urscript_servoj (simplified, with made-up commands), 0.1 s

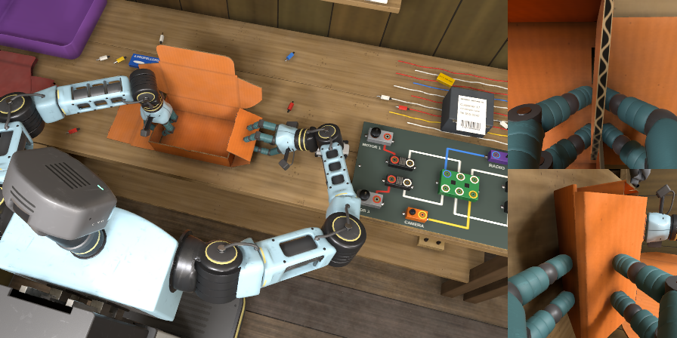R joints 55 57 -74 77 -30 68 79, 493 -178 61, -2 94 -34, -1 34 94, 32, tips 19 -24 131, 19 24 131, -19 24 131, -19 -24 131. L joints 75 31 -86 93 -105 86 152, 488 97 17, 3 0 -100, 0 100 0, 0, tips 18 8 130, 19 -6 129, -19 -1 128, -19 13 130. Torso joints 615. Base. Camera -65 -378 1181, 38 14 -91, 26 -96 -4
right: servoj([0.9656, 0.9999, -1.2834, 1.3379, -0.5273, 1.1912, 1.3818])
right: rq_move(182)
right: set_thumb([0.019, -0.024, 0.131])
right: set_index([0.019, 0.024, 0.131])
right: set_middle([-0.019, 0.024, 0.131])
right: set_ring([-0.019, -0.024, 0.131])
left: servoj([1.3056, 0.5392, -1.4960, 1.6179, -1.8272, 1.5019, 2.6499])
left: rq_move(255)
left: set_thumb([0.018, 0.008, 0.130])
left: set_index([0.019, -0.006, 0.129])
left: set_middle([-0.019, -0.001, 0.128])
left: set_ring([-0.019, 0.013, 0.130])
set_torso([0.615])
set_base([0.000, 0.000, 0.0000])

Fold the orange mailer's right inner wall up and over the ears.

right: servoj([1.0365, 1.0081, -1.3059, 1.4605, -0.6022, 1.1036, 1.5244])
left: servoj([1.2955, 0.5399, -1.5046, 1.6175, -1.8392, 1.4882, 2.6498])
left: rq_move(254)
left: set_thumb([0.019, -0.001, 0.127])
left: set_index([0.019, 0.007, 0.124])
left: set_middle([-0.019, 0.006, 0.125])
left: set_ring([-0.019, 0.003, 0.125])
set_base([0.000, 0.000, 0.0001])
